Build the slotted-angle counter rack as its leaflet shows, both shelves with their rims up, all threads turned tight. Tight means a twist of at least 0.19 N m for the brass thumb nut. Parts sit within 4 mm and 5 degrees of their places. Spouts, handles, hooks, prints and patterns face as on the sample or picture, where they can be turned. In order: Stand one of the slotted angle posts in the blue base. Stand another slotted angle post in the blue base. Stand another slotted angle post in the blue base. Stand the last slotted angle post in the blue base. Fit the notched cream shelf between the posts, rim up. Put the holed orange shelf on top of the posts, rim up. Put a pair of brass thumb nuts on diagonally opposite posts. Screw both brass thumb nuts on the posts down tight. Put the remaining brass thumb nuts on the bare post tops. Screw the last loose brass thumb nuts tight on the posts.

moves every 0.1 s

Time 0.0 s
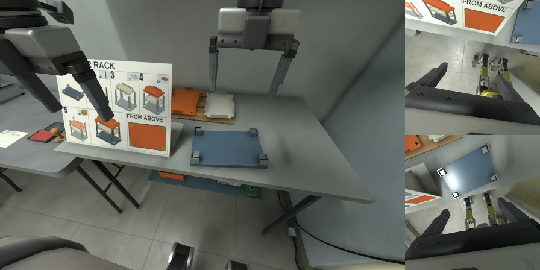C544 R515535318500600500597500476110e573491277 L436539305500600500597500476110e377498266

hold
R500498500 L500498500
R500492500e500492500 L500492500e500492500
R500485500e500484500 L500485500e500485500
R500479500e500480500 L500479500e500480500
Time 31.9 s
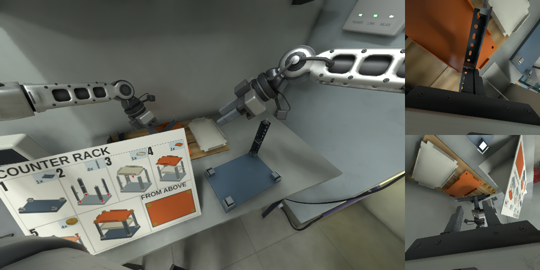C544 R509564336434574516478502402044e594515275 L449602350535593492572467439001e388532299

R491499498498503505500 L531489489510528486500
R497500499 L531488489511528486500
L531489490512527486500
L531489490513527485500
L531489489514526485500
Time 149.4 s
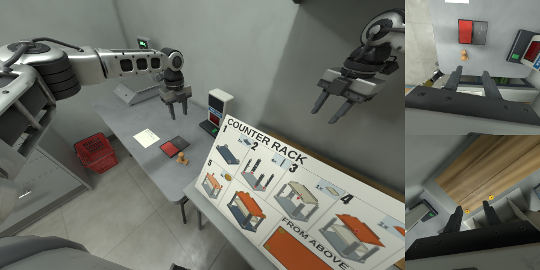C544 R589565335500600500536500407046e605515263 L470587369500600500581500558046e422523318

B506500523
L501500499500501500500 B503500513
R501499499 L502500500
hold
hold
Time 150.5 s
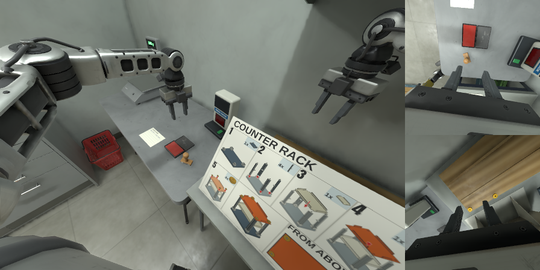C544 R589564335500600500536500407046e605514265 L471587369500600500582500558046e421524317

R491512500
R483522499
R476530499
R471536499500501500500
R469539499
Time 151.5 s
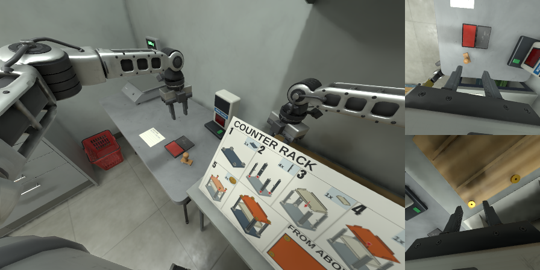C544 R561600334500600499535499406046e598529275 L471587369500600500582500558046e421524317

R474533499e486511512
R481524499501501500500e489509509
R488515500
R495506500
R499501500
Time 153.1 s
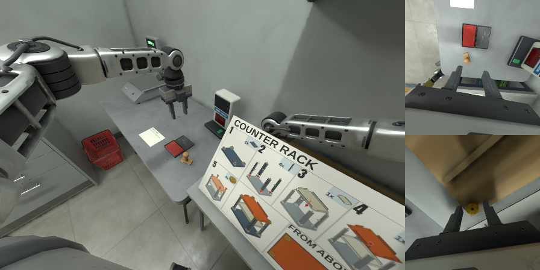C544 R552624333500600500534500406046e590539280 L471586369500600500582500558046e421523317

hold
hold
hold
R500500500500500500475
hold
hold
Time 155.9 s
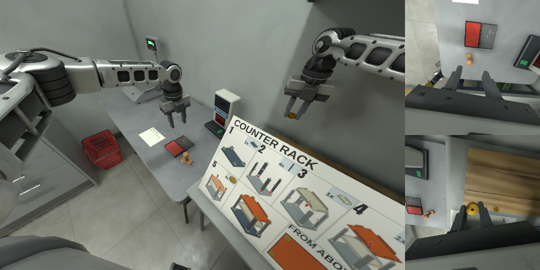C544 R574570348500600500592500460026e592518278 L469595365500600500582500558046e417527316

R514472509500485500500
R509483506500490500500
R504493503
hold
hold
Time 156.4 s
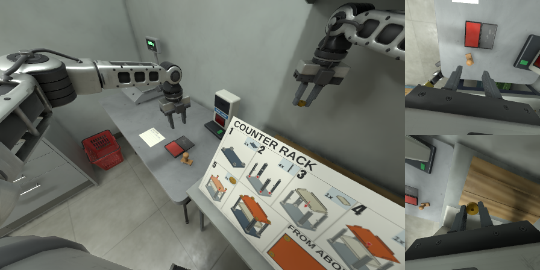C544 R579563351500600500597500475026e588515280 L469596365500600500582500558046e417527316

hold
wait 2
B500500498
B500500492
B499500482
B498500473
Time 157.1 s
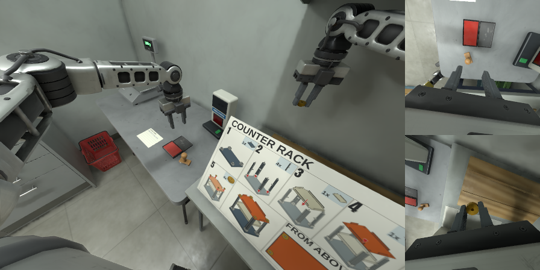C544 R579563351500600500597500475026e588515280 L469596365500600500582500558046e417527316

R502500499 B498500464
L501500500500501500500 B498500456
B497500449
L501500500 B497500442
L501499499 B497500436
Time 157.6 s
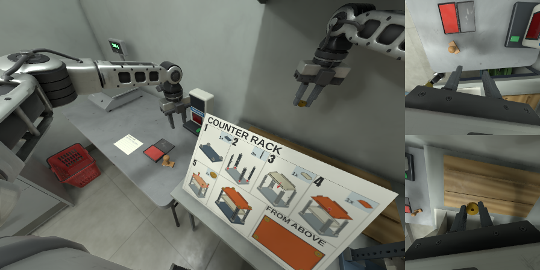C544 R579563351500600500597500475026e590515277 L469596365500600500582500557046e419527318

R501500499 B497501430
B496501426
B496500423
B496500421
B496500420
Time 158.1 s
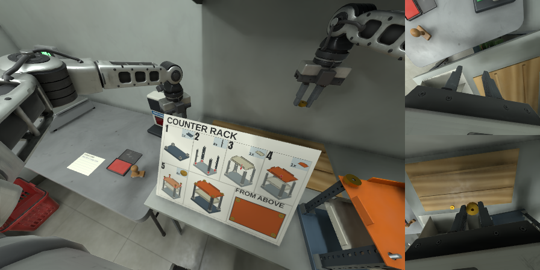C544 R579563350500600500597500475026e590516276 L469596365500600500582500557046e420527319

B496500420
L500500500 B496500421
B496501424
B496501427
B497500431
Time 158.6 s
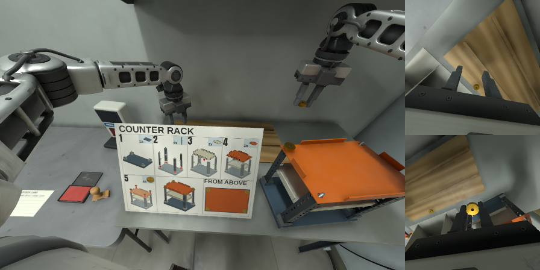C544 R579563350500600500597500475026e590516276 L469596365500600500582500557046e420527318

B497500436
B497500442
L499500500 B497500449
R499499500 B498500457
L499500500 B498500465
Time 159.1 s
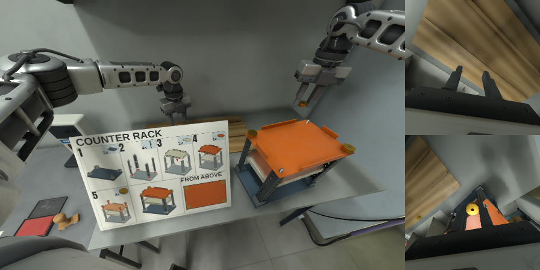C544 R579563350500600500597500475026e588516280 L469596365500600500582500557046e417527317

R499500501 B499500473
L499500500 B499500482
R498500501 L498500500 B500500492
hold
hold
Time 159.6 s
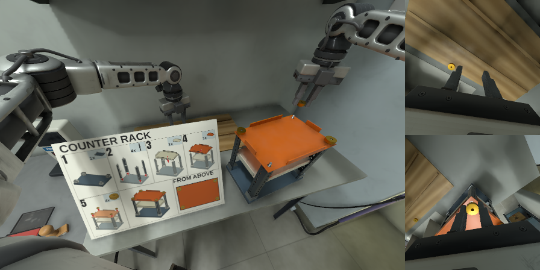C544 R579563351500600500597500475026e588516280 L468596365500600500582500557046e416527316

hold
hold
L499503496
L497506491
L495512484
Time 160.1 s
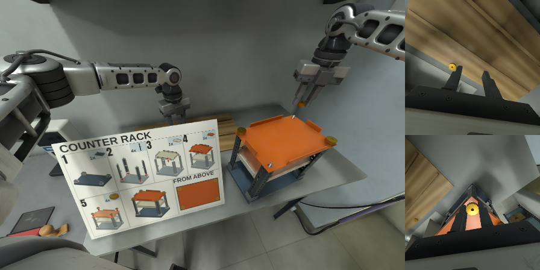C544 R579563351500600500597500475026e588516280 L468596364500600500582500557046e415528316

L493516478
L492520474
L491522471500499500500
L492521472
L493517475
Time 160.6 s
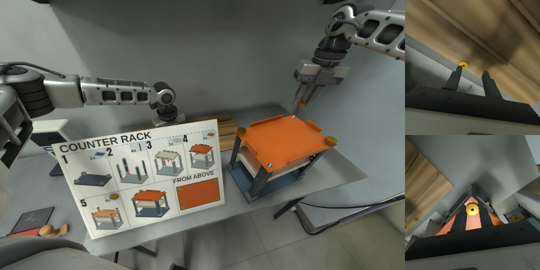C544 R579563351500600500597500475026e588516280 L464606350500600500582500558046e405531312

L495513482e491501496
L497508489
L498503495
hold
hold
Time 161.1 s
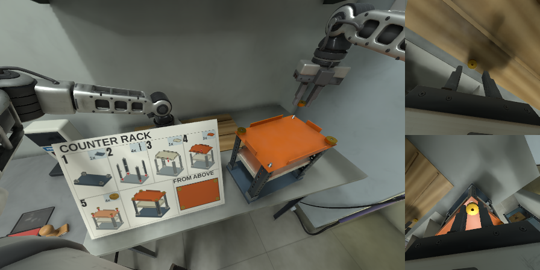C544 R579563351500600500597500475026e588516280 L462611343500600500582500558046e403532310

hold
L500505500
L500512500
L500520500
L500524500
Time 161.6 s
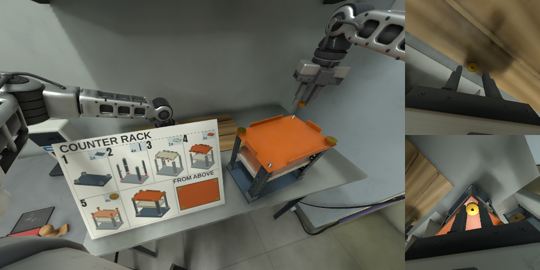C544 R579563351500600500597500475026e588516280 L462618343500600500582500558046e403534310

L500523499
L499519500
L500512500
L500506500
L500503500
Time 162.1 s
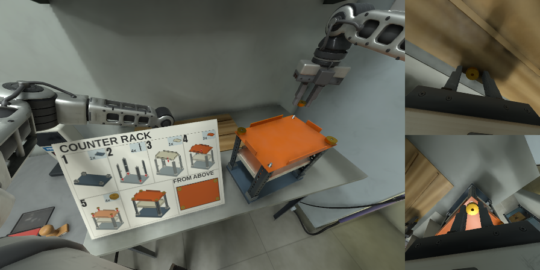C544 R579563351500600500597500475026e588516280 L462625343500600500582500558046e405538311

hold
hold
hold
L500500500500500500475
hold
hold
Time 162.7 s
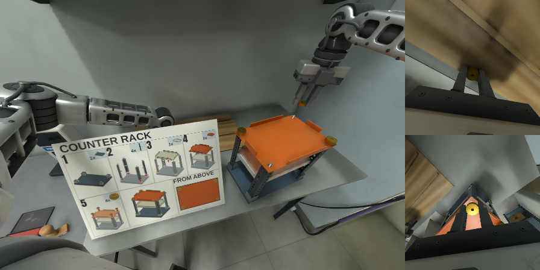C544 R579563351500600500597500475026e588516280 L462625343500600500582500558025e405539311

hold
hold
L500500500500500500495
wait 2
R500501499 L500495500
R501502499 L501489500
R500505499 L503481503e500489501
R498508500 L506475508e504488503
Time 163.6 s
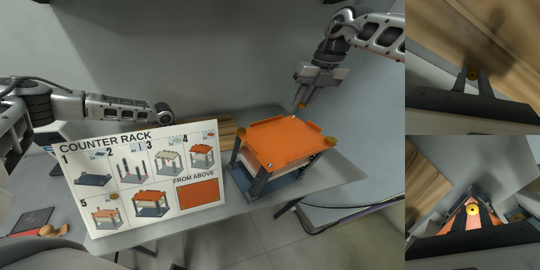C544 R579564351500600500597500475026e589516280 L462621344500600500582500558025e405536311

R497509500 L514471515499499501500e512487507
R497508501 L521470520500498500500
L527469521500498500500
L531468520
L533467515500498500500
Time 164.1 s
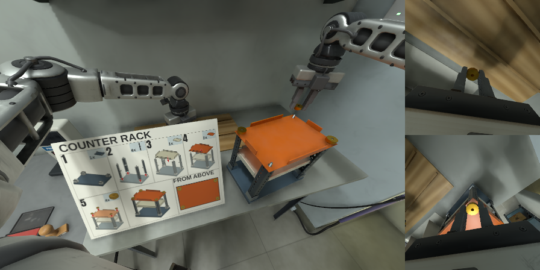C544 R578566351500600500597500475026e589517280 L476602354500600500580501560025e416530316

L535466509
L536465503501498500500
L537465498e530481505
L537466493500498500500
L537466488500498500500
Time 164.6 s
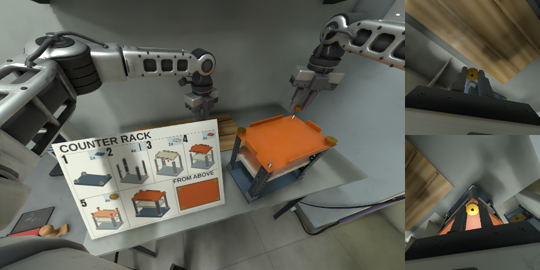C544 R578567351500600500597500475026e588517280 L496583354500600500578500563025e432522319

L537468483500498500500
L536470479500498500500
L535472475500498500500
L535475471e524484495
L533479467500498499500e524484495
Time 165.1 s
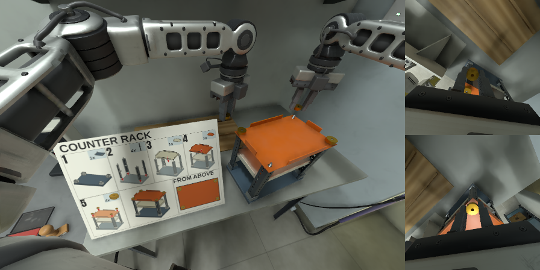C544 R578567351500600500597500475026e589517280 L516567340500600500575500566025e446513318

L531482464e520486494
L528487461500498500500
L526492458
L524497456499498500500
L521502454
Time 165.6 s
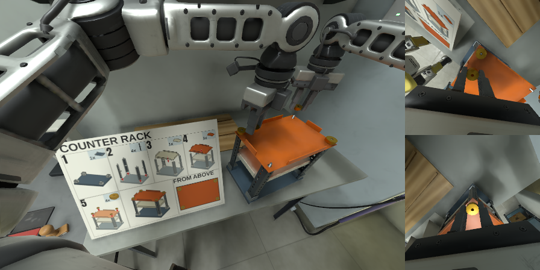C544 R578567351500600500597500475026e589517280 L530563317500600500573500569025e457508314

L516507456500498500500
L512510460e513497495
L508509470e510497496
L505506481
L502503492
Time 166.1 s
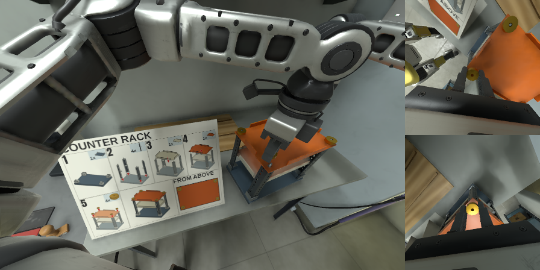C544 R578567351500600500597500475026e589517280 L535567301499600501572500570025e464507312

hold
hold
hold
R499502498501496500500 L501501499500494500500
R499503496501492500500 L502503497500488500500
R498505494500489500500 L504505496500484499500
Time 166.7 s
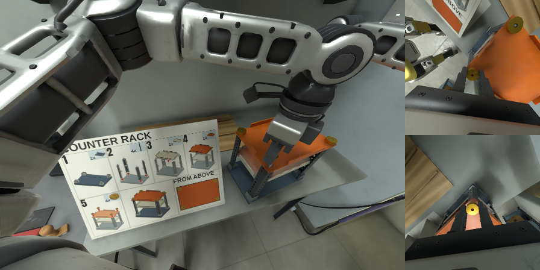C544 R577568350500600500598500481026e590518279 L536568300499600500565500576025e465507312

R498507494500489500500 L504506495500482499500
R498506496500492500500 L502506497500487500500
R500504498 L501504499500495500500
hold
L500501500500500500500
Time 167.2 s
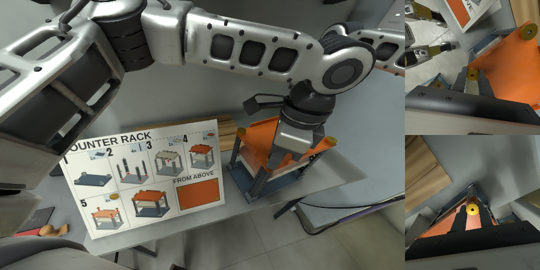C544 R577570348500600500600500492026e592519277 L537570298500600500550500586025e466507311

L500500500
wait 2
R499501500 L500501500
R499502500 L500502499
R500505500 L500505499
R500507500 L500507500
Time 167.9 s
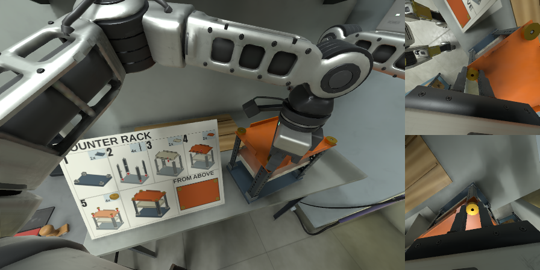C544 R577572348500600500600500492026e592519278 L537572298500600500550500586025e466508312

R500507500 L500507500
R500505500 L500505500
R500503500 L500503500
hold
hold
R500503501499512500506 L500502500500512500508
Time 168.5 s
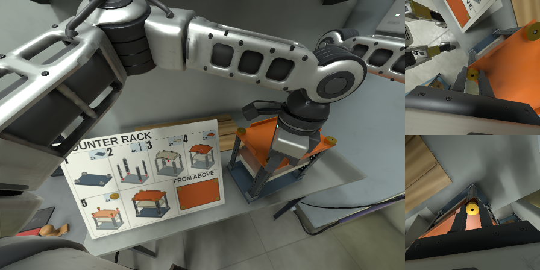C544 R577573348500600501600500492026e593520278 L537573298500600500550500586025e467509312

R500503501499525500500 L500502500500526500500
R500502500500538500500 L500502500500539500500e500506502
R501502500500548500500 L500502500500549500500
R501502500500552500500 L500502500500553500500
R500502500500553500500 L500502500500554501500e500508502
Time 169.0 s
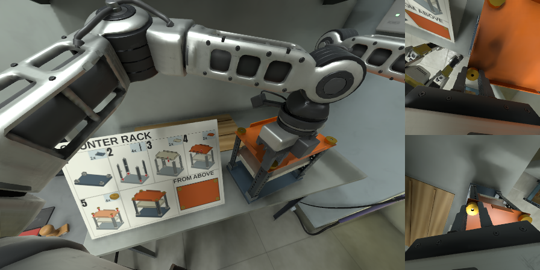C544 R577573348500600500569500428025e592520278 L537573298501600500596499529025e466513313

R500502500500553500500 L500502500500554501500
R500502500500553500500 L500502500500554501500
R500502500500554500500 L500502500500555500500e499507502
R500502500500554501500e499495500 L500502500500555500500
R500502500500553501500 L499502500500554501500
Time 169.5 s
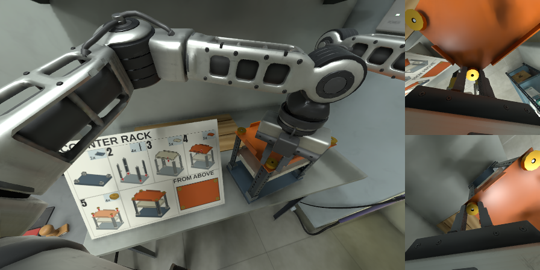C544 R577573348500600500476500403025e592518278 L537573298501600500575500434025e466516314

R500502500500553500500 L499502500500554501500
R500502500500553500500 L500502501500554501500
R500502500500553500500 L500502501500554501500e500505501
R500502500500553500500 L499502501500554500500
R500502500500553500500 L499502500500554500500
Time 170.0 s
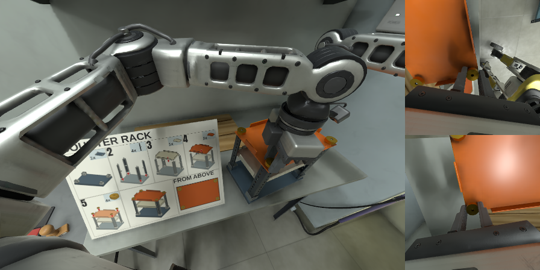C544 R577573348500600500406500467025e592516278 L537573298500600500484500401025e467520315

R500502500500553501500 L500502500500554500500e501503500
R500502500500553501500 L500502500500554501500
R500502500500553500500 L500502501500554500500
R500502501499554500500 L499502501500555500500
R500502500499554500500e496493501 L499501501500555500500
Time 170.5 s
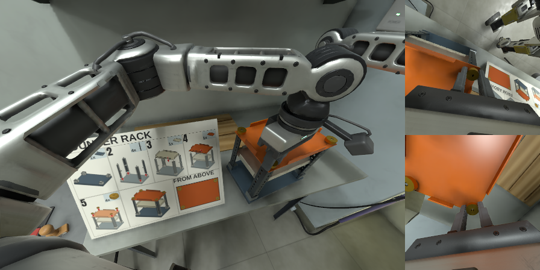C544 R577573348500600500421500561025e591515278 L537573298500600500408500462025e467522315

R500502500500553500500 L500501501500554500500
R500501500500553500500 L500501501501554500500e501502500
R500501500500553500500 L500501500501553500500
R500501500500553501500 L500501500500553500500
R500501500500552501500 L500501500500554500500e501502500
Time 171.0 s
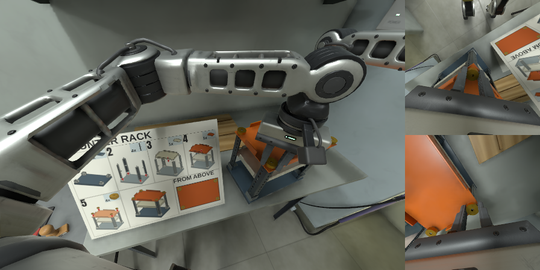C544 R577573348500600500509500600025e590512278 L537573298500600500419500558025e467524315

R500501500500552500500 L500501500500554500500
R500501500500551500500 L500501500500552500500
R500501501500543500500 L500501501500543500500
R500501501500532500500 L500501500500532500500
R500501500500517500500 L500501500500518500500
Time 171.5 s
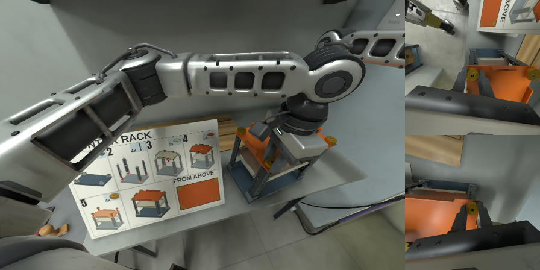C544 R577573348500600500580500560025e589511278 L537573298500600500491500600025e467526315

R500501500500506500500
hold
hold
R500501500500486500512 L500501500500487500512
R500501500500471500500 L500501500500472500500e499496500
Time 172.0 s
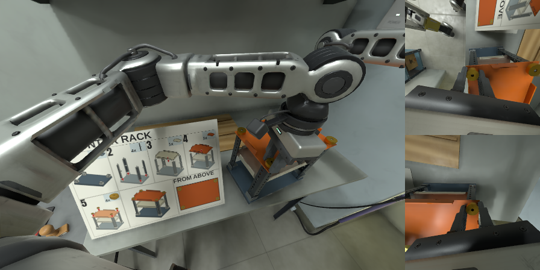C544 R577573348500600500579500562037e589511278 L537573298500600500489500599034e467526315

R500501501500458500500 L500501500500458500500
R500500500500449500500 L500500500500448500500
R500500500500445500500 L500500500500444500500e499497500
R501500500500443500500 L500500500500443500500
R501500500500443500500 L500500501500443500500e501494499
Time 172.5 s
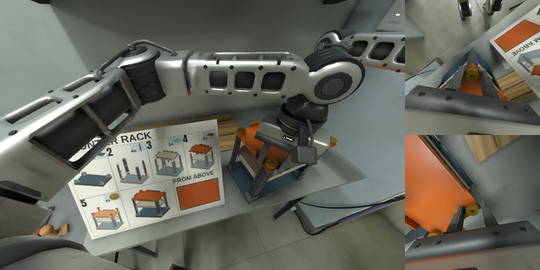C544 R577574348500600500496500600037e590513278 L537574298500600500413500549037e467525315

R500500500500443500500 L500500500500443500500
R500500500500443500500 L500500500500443500500
R500500500500443500500 L500500500500443500500
R500500500500443500500e501500500 L500500500500443500500e499494499
R500500500501444500500 L500500500500443500500
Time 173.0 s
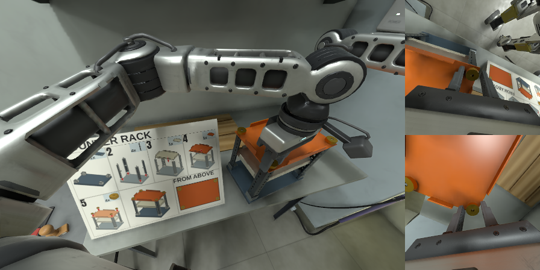C544 R577574348500600500410500544037e591515278 L537574298500600500416500446037e467522315

R500500500501444500500 L500500500500443500500
R500501500500443500500 L500500500499444499500e500494499
R500500501500443500500 L500500500500444499500
R500499501500443500500 L500500500500443500500
R500500500500443500500 L500500499499443500500
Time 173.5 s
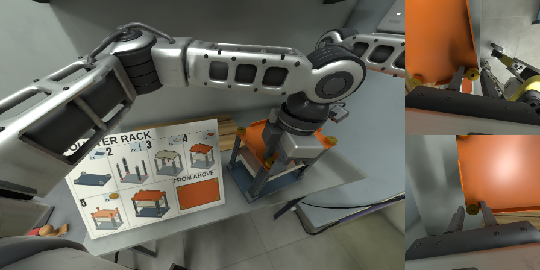C544 R577573348500600500419500442037e592517278 L537573298500600500507500400037e467519314

R500501500500443500500 L500500500499443500500e500493499
R500501500500443500500 L500500501500443500500
R500500500500443500500 L500500500500443500500
R501500500500444500500 L500500499500443500500
R501500500500444500500 L500500500500443500500e500491498
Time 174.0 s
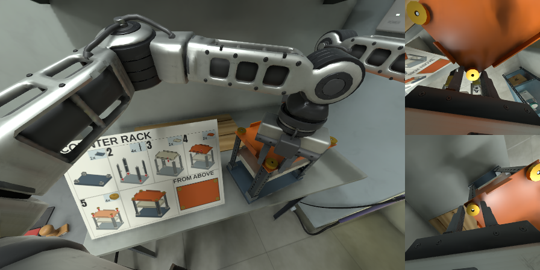C544 R577574348500600500512500401037e592519278 L537574298500600500591500459037e466516314

R500500499500443500500 L500500500500444500500
R500500500500443500500 L500500500500444500500
R500500500501443500500e500499500 L500500500500443500500e500492498
R500500500501445500500 L500500500500445500500
R500499500500454500500 L500500500500454500500e500491497
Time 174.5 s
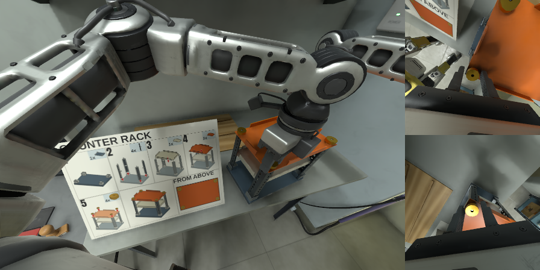C544 R577574348500600500589500454037e593520277 L537574298500600500586500551037e467511312

R499500500500466499500 L500500500500465500500
R499501500500481500500 L500500500500481499500
R500500500 L500500500
hold
hold
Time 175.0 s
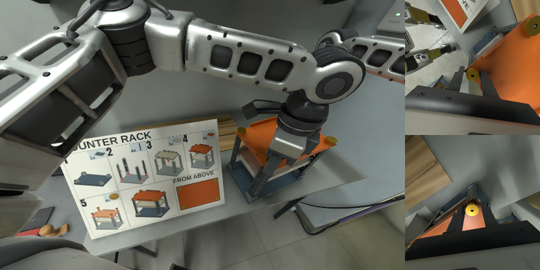C544 R577574348500600500600500495037e592520278 L537574298500600500557500582037e466509312

R500500500500512499486 L500500500500512500486
R500500500500526500500 L500500500500526500500
R500500500500539500500 L500500500500539501500
R501500500500548500500 L500500500500548501500e500507502
R500500500500552500500 L500500500500552500500
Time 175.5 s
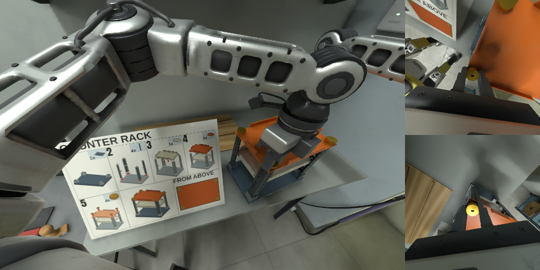C544 R577574348500600500582500443025e592520278 L537574298500600500591500541025e467512313

R500500500500553500500 L500500500500553500500
R500500500500553500500 L500500500500553500500e501505501
R500500500500553500500 L500500500500553500500
R500500500500553500500e499495499 L500500500500553500500
R500500500500553500500 L500500500500552500500
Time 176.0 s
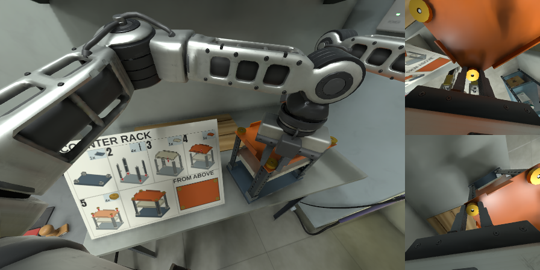C544 R577574348500600500497500400025e592519278 L537574298500600500583500445025e466516314

R500500500500553500500 L500500500500552500500
R500500500500553500500 L500500500500553500500e500504501
R500500500500553500500 L500500500500553500500
R500500500500552500500 L500500500500553500500
R500500500500552500500 L500500500500553500500
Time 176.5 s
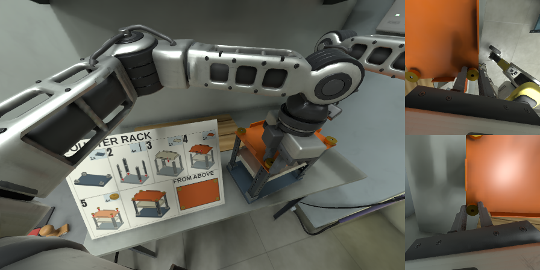C544 R577574348500600500414500449025e592517278 L537574298500600500499500400025e467520315

R500500500500553500500 L500500500500553500500e501503500
R500500500500553500500 L500500500500553500500
R500500500500553500500e498494500 L500500500500553500500
R500500500500553500500 L500500500500553500500
R500500500500553500500 L500500500500553500500
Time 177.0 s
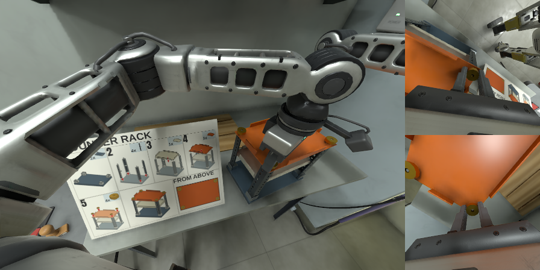C544 R577574348500600500411500545025e591515278 L537574298500600500415500447025e467522315

R500500500500553500500 L500500500500553500500e501502500
R500500500500553500500 L500500500500553500500
R500500500500553500500 L500500500500553500500
R500500500500553500500 L500500500500552500500
R500500500500553500500 L500499500500552500500e500501500
